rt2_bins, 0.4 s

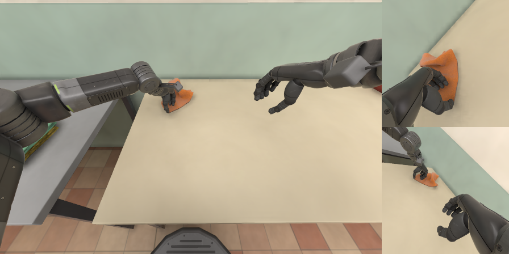R 487 -210 186, 16 8 -98, 89 42 18, 37, tips 15 21 124, 21 73 125, 4 73 125, -12 74 122, -28 76 109. L 676 98 17, 0 0 -100, -96 27 0, 38, tips 15 -20 124, 21 -73 125, 4 -73 125, -12 -74 121, -27 -76 109. Base. Head 0 34. Camera 202 -1 405, 66 0 -75, 0 -100 0

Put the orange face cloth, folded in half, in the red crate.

0 128 128 128 128 128 128 155 128 128 128 128 128 128 128 128 128 128 128 128 128 128 128 127 128 127 128 128 128 182 128 123 128 128 132 128 128 134 128 128 134 128 128 134 128 128 128 128 128 128
